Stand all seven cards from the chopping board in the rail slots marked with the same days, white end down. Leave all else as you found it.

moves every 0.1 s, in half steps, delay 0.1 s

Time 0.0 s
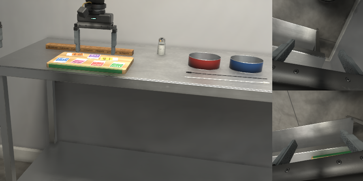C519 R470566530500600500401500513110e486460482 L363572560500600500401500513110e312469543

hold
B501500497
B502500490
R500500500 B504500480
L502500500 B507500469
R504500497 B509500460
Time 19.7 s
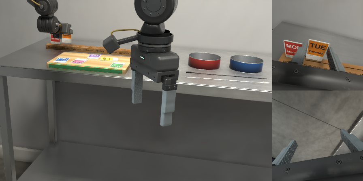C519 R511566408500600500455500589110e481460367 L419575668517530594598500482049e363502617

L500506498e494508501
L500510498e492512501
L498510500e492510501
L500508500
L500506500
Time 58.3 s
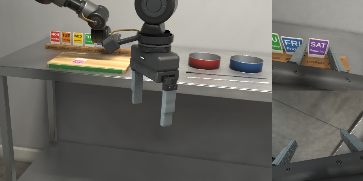C519 R512566408500600500455500589110e481460367 L477580655518529594597512478053e415517588

L471490448493530576500e486450523
L465488441494534580500e489448518
L462490435494538582500
L460492432492542583500
L459494430492544581500e496442501
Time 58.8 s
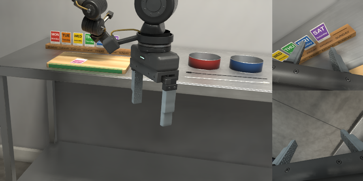C519 R512566408500600500455500589110e481460367 L469577641518546587559566453061e412504592

L460494432493548576500e496444501
L462496433493552574500e494448501
L462498435492554572500e492454501
L462500435490556571500
L462504433490558569500
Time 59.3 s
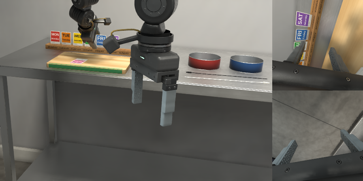C519 R512566408500600500455500589110e481460367 L459576623517564575480577439061e410490593

L464504435491562565500
L466508433491566563500
L468510434490566559500
L471514438487570555500
L472518442487572553500
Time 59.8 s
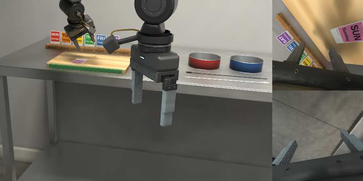C519 R512566408500600500455500589110e481460367 L450577605514579560415541467061e408482594

L475520448488568547500e492488503
L480522457490558536500e495502505
L486524468493544528500e497514507
L490524477493532519500
L496518489495518509500
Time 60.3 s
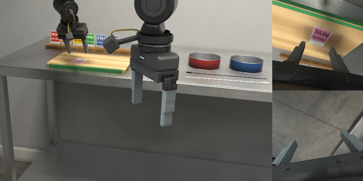C519 R512566408500600500455500589110e481460367 L445582593512589545402504518061e406482595

L497512496498506502500
hold
hold
L502500500500500500500
hold
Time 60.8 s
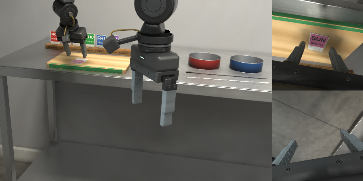C519 R512566408500600500455500589110e481460367 L444585591512590542403500526061e406483596

L500502500
L498512500
L498524500
L500526500
L500520500
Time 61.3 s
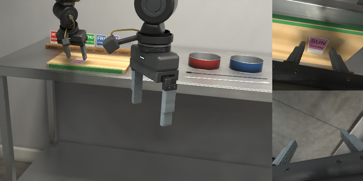C519 R512566408500600500455500589110e481460367 L444588591511590542403500526061e406485596

L500514500
L500510500
hold
hold
L500504500500500500476
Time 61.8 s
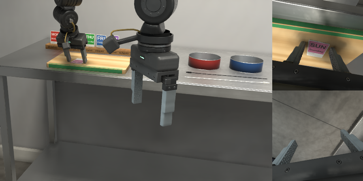C519 R512566408500600500455500589110e481460367 L444591591511590542403500526061e407488596

hold
hold
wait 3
L498498502
L500492502
L503480506500496498500
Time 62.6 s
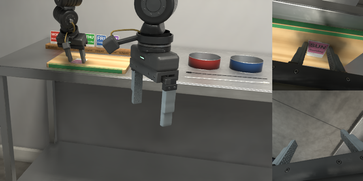C519 R512566408500600500455500589110e481460367 L444591591511590543403500526049e407488596

L508470509501490494500
L516462520502476487500
L522460531503460479500
L530462542505444469500
L535464549507430458500
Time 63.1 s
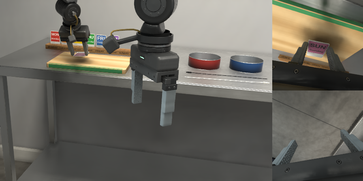C519 R511566408500600500455500589110e481460367 L447583595512588545401509509049e405484596

L540468554506426454500
L542472556506426450500
L544478557507426446500
L545482559507428444500e518512487
L547486559506430442500
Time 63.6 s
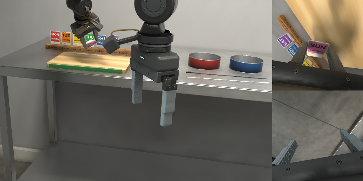C519 R512566408500600500455500589110e481460367 L458575609513580558428548450049e407485595

L548488557506434440500
L548490557506436438500
L551492560505436434500
L551496560505438434500
L551498560505440432500
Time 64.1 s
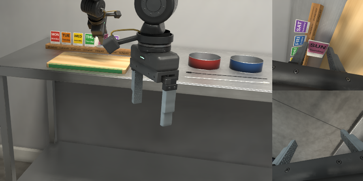C519 R512566408500600500455500589110e481460367 L470572625514570570503571429049e412491592

L553500560506444430500
L553500560506446428500
L551502560505448424500
L546504557505452424500
L541506548505458432500
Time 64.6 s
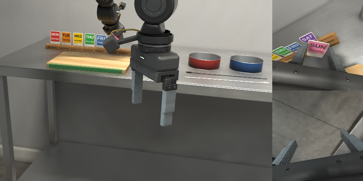C519 R512566408500600500455500589110e481460367 L484572641515557581576546454049e419504585

L534506543504464438500
L526506534504474453500
L517506528502484467500
L511506518501492484500
L506504513501498494500
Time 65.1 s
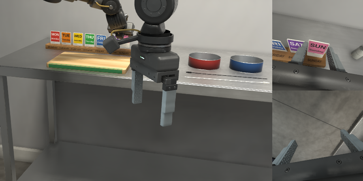C519 R512566408500600500455500589110e481460367 L491574652515547587598503481049e424517576

L503502504502500498500
hold
L500500500
hold
hold
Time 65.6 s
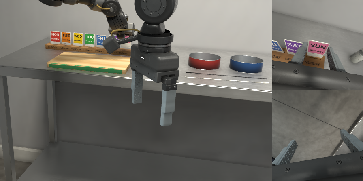C519 R512566408500600500455500589110e481460367 L492574654515546587598500483049e425519574

hold
L500502500
L500506500500500502500
L500510498
L500510498
L498508500
L498508500e495506505
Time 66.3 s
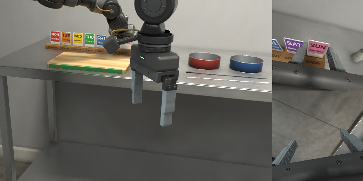C519 R512566408500600500455500589110e481460367 L492576654515546587598501483049e426521572

L498508500e493506507
L500508500e495506505
L502508500498502500500e496504503
L500508502496502501500e498504500
L500508502494500501500e500506498
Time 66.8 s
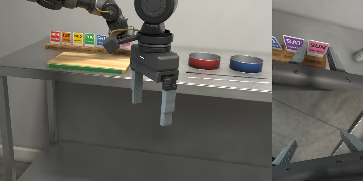C519 R512566408500600500455500589110e481460367 L492578654515547587598501482049e425522573

L500508502494500501500e501506496
Le501502496
hold
hold
hold
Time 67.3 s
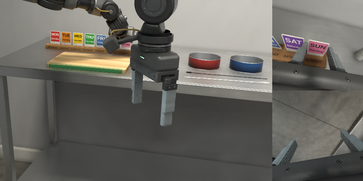C519 R512566408500600500455500589110e481460367 L492580654515550585598501482049e425523572

L500500500500500500510
L500500500500500500504
hold
hold
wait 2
L495490485496500501500
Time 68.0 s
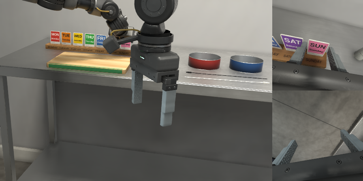C519 R512566408500600500455500589110e481460367 L492580654515550586598501482053e425523572

L488480466490500502500
L471464450486498502500
L455454441484498503540
L446440436482500503540
L440434437480500503540
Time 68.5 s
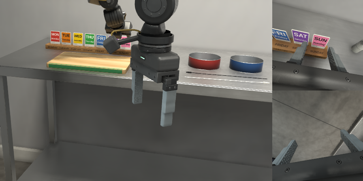C519 R512566408500600500455500589110e481460367 L487573644515557581598501482057e418511585

L444434445482498503539e470438536
L451442454484498503500e482408515
L454452459486498502500e487394504
L458460469489498504500e486410500
L466472478490498504500e488440500
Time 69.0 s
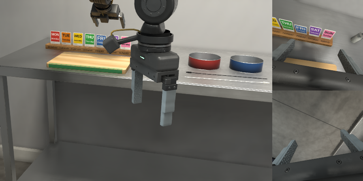C519 R512566408500600500455500589110e481460367 L474558630515568572598499481110e410491594

L480484489e494468499
hold
hold
hold
hold
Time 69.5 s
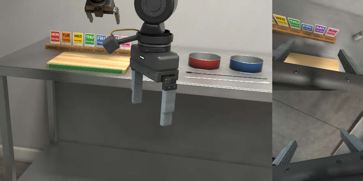C519 R512566408500600500455500589110e481460367 L469554627513571570598500482110e408483594

hold
hold
hold
hold
hold
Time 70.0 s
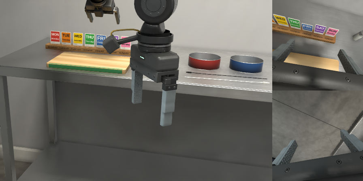C519 R512566408500600500455500589110e481460367 L469554627513571569598500482110e408483594

hold
hold
hold
hold
hold
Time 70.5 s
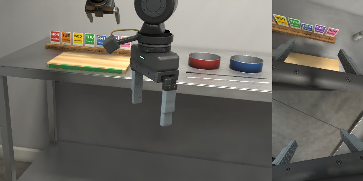C519 R512566408500600500455500589110e481460367 L470554627513571569598500482110e408483594

done
